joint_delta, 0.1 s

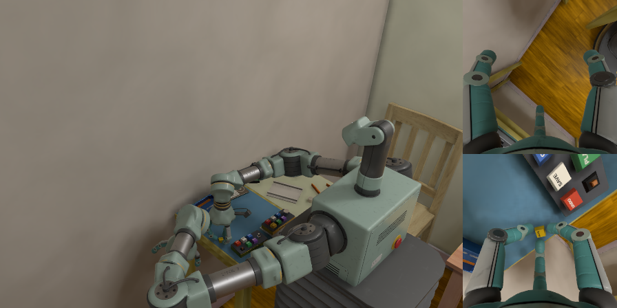R joints 74 -4 -88 75 -141 108 119, 476 107 20, 0 0 -100, -25 97 0, 27, tips 0 -21 146, 19 11 146, -19 11 146. L joints 70 73 -74 131 -149 107 -87, 418 369 105, 30 12 -95, -32 -92 -21, 142, tips 0 82 147, 71 -41 147, -71 -41 147. Torso joints 345. Base. Camera -406 955 1211, 58 -59 -56, -70 -72 2

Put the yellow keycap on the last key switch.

R498500499498499497499491t500505500i496497500m504497500 B500500500
